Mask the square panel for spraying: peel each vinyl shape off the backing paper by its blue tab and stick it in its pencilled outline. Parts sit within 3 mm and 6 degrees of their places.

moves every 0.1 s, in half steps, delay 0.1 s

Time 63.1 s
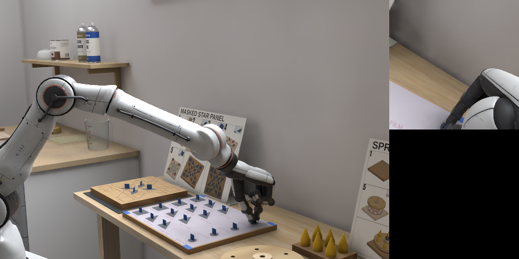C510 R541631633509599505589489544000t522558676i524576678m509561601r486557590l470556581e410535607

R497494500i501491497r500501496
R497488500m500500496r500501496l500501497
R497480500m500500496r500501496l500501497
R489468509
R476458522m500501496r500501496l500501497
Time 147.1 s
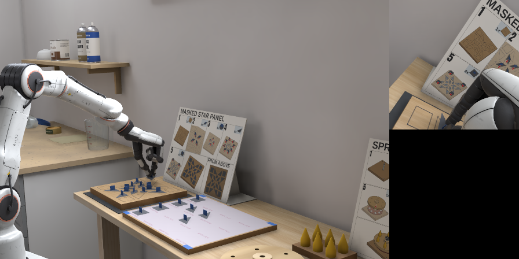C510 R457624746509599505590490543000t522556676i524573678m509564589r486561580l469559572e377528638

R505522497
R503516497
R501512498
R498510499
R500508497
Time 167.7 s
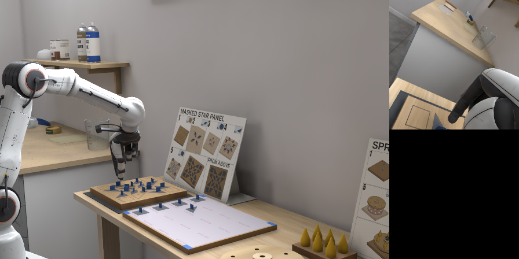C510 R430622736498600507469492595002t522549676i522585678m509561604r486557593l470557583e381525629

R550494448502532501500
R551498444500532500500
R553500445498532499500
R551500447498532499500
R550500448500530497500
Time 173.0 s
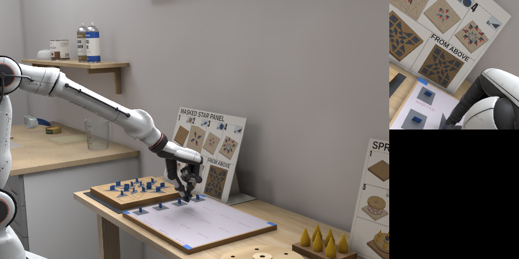C510 R490623674510599506590488543000t521556676i523574678m509562592r486558582l470559574e370521611

R431494549m500502498r500502498
R430500551
R426502552
R423504555
R419510557500500503500
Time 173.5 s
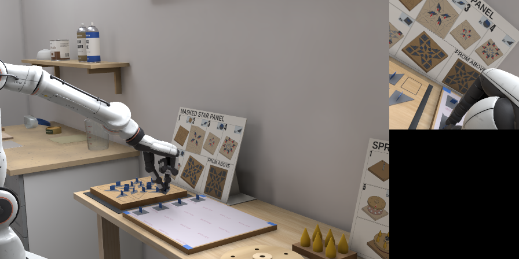C510 R471620688510599506590488543000t521556676i524574678m509564589r486560580l469559572e362520607

R418512559
R427512554
R444510541
R462508526
R482504511
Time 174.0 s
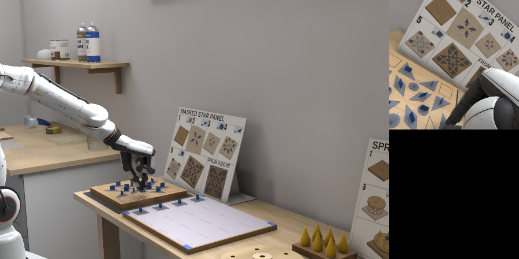C510 R451623703510599505590488543000t521556676i524574678m509564589r486560580l469559572e360520605

R495502503
hold
hold
hold
hold
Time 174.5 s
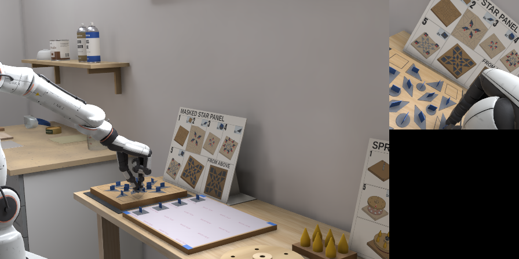C510 R449624704509599505590489543000t521556676i524574678m509564589r486560580l469559572e360520606

R500510500500498500500
R499520502
R499524502502498501500
R502518501t502510497i501491497r499501499
R501512498
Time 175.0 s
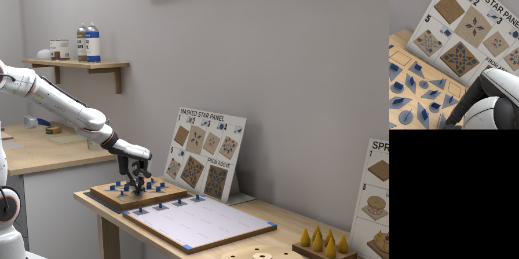C510 R449627705509599506589490544000t521556676i524574678m509564589r486560580l469559572e361520607

R498508499500500500500
R498506499
R500508500
hold
hold
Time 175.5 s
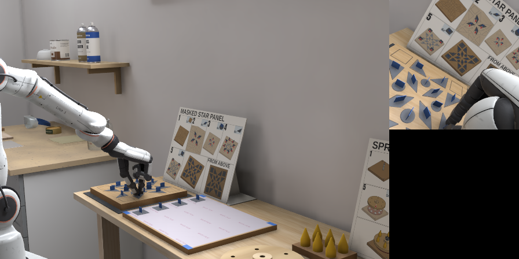C510 R449629705509599506589489544000t521557676i523574678m509564589r485561579l469559572e362520608

hold
Rt502505499i501496499
R500504497t500499500i500499500
Ri500501500
Rt500498500i500502500
Rt500498500i500503500
R498504499t500497500i499508501
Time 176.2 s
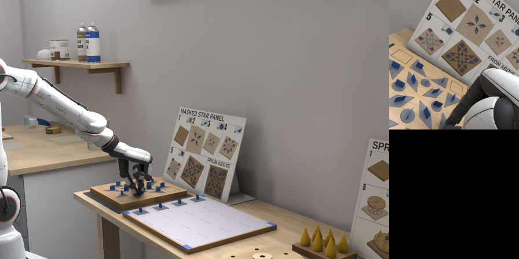C510 R449629705509599506589489544000t521555676i524574678m509564589r485561579l469559572e362520608

Rt500491500i498513499m500499506r500500504l500498504
R498502499t500489500i499510497m500499508r500498505
Rt500488501i499509498m500500507r500497510l501497508
R500498497i499504501m500501505l501499505
R500492497i499501502m500500503r500500505l501500504
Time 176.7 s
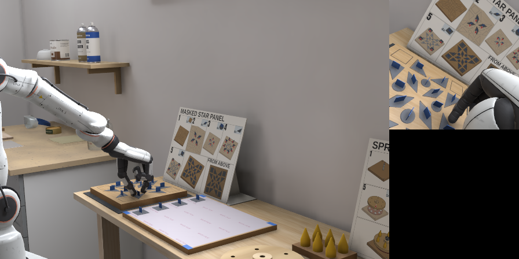C510 R449629705509599506589490544006t521546676i522585677m509563598r486558588l469556579e362520608

R500484497m500500503r500500503l501500502
R504472493t500502501m499500503r500500503l501500502
R510462485t500506500m499500503l500500502
R522462469m500500503r500500502l500500502
R533472452
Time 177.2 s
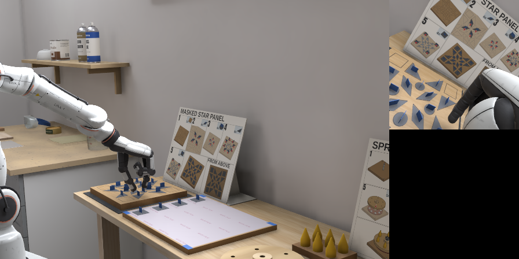C510 R450623703509599506589489544006t521546677i522585678m509563603r486558593l469556583e360520605

R541486440m500499502l501499501
R546498434t500501500
R549510431498502499500
R546518431
R541524440
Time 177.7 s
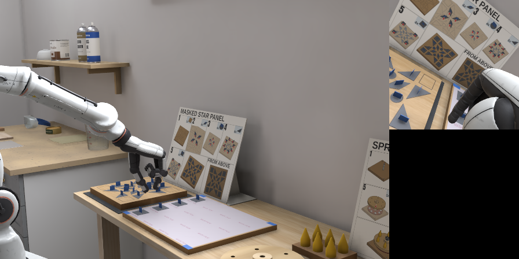C510 R462622686508599506589490544004t521548677i522585678m509562605r486557594l470555585e356520602

R535524451
R523518464
R514510478
R506504490
R501500496
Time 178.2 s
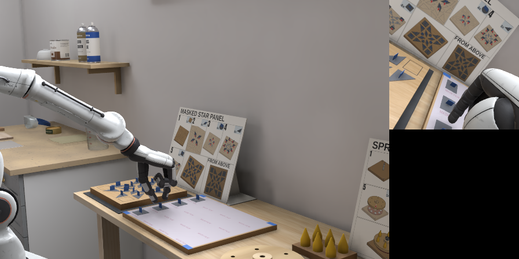C510 R469627676509599506589490544003t521549677i522585678m509562605r486557594l470555585e357520604

hold
hold
R500510500t500503500i501496500
R500520500500500497500t500505500i501494500
R500522500t500505500i501494500
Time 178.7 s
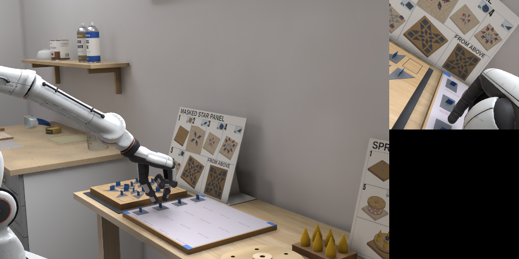C510 R469627676509599506589489544002t521549677i522584679m509562605r486557594l470555585e358520604

R499514502t500505500i501494500
Rt500504500i501494500
Rt500505500
Rt500501500i500497499
Rt500504498i500494498m500500499r500500498l500500499
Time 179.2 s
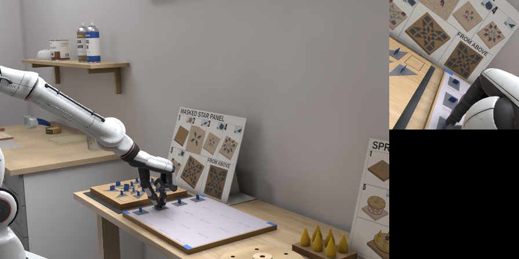C510 R469631676510599505589488544000t522556677i524576679m509562605r486557594l470555585e359520605

Rt500508497i501491497m500500495r500500496l501500496
Rt501510496i502490496r500500496l501501496
R500498497m500500495r500500496l501501496
R501496498t501510497i502490497m500500496r500500496l501501496
R500490500m500500496r500501496
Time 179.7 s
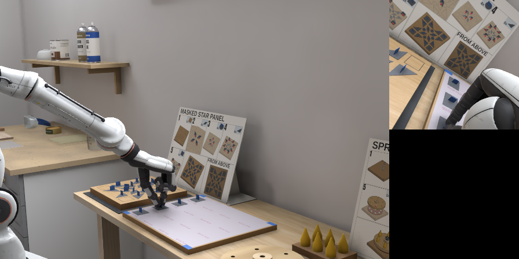C510 R469631676510599505589488544000t522557676i524574678m509562599r486557589l470556580e359520605

R499482502m500500496r500501496l501501497
R488468511m500500496r500501496l500501497
R475458523m500500496r500501496l500501497
R454460545m500500496r500501496l500501497
R435468566
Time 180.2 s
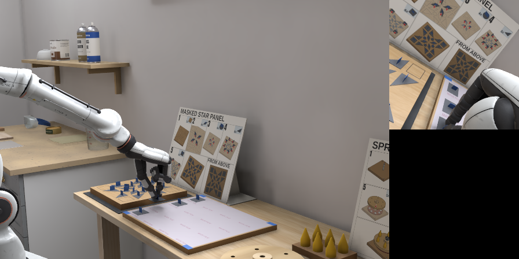C510 R467624679510599505589488544000t521557676i524574679m509562593r486558583l470558575e356520603

R424482579m500501497r499502498l500501498
R417494587500500503500
R417502584
R416502586
R416500586
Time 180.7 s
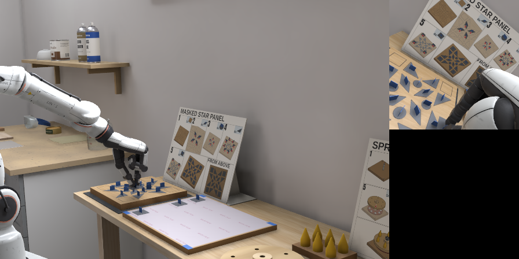C510 R444620702511599505590488543000t522557676i524574679m509563589r486560580l469559572e356520600

R416502586
R418508586
R420512581
R427514572
R441514560
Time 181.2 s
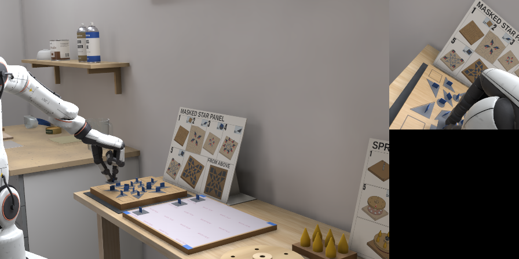C510 R422621725511599505589488543000t522557676i524574679m509563589r486560580l469559572e362520610

R459510541
R476506524
R491502508
hold
hold
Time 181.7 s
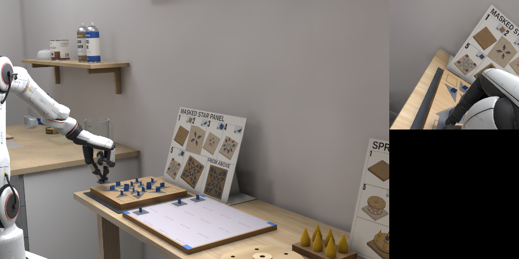C510 R414624734510599505589489543000t522557676i524574679m509563589r486560580l469559572e363521618

R501498498502500501500
R501500498
R501508498502500501500
R501518498502502501500
R501520498
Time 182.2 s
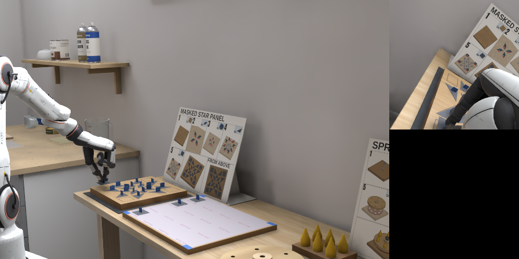C510 R414625733509599506590490543000t522557676i524574679m509563589r486560580l469559572e363521618

R500518500
R501514498
R501510498
R501506498
R500504497
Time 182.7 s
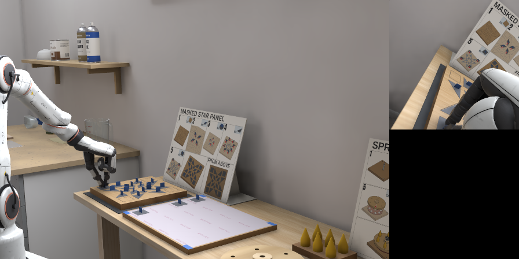C510 R414629734509599506590490542000t521557676i524573679m509563589r486560580l469559572e363521621

hold
Rt502510497m500501500r500501499
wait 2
Rt501505498i500495498
Rt499500500i500499500m500499500r500499500
Rt500499500i500501500
Rt500498500i500501500
Rt500498500i500502500
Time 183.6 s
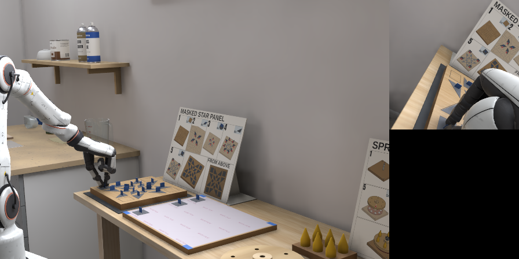C510 R414629734509599506590489542000t521556676i524575679m509564589r486560580l469559572e363521621

Rt500496500i500503500r500501500
Rt500490500i499510499m500501504r500498503l501497503
Rt500488501i498509500m500499506r500498509l501497507
R500498497t500488501i498506500m500498511r500498506l500498505
R500496497t500490501i499501500m500499507r500499504l501499508
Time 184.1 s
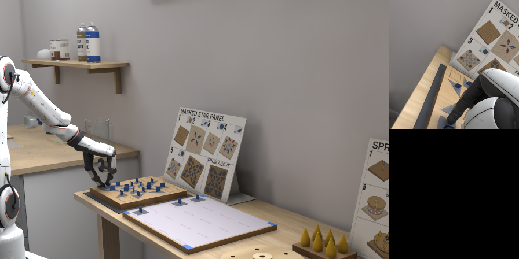C510 R414629734509599506590489542002t521550675i523583678m509564593r486558584l469556575e363521621

R500492497t500494501m500502506r500500503
R501484498t500499501m500500503r500500503l501500505
R505470491t500505500m500500503r500500503
R511460481t500507500m500500502r500500503
R525462456m500500503r500500503l500500501
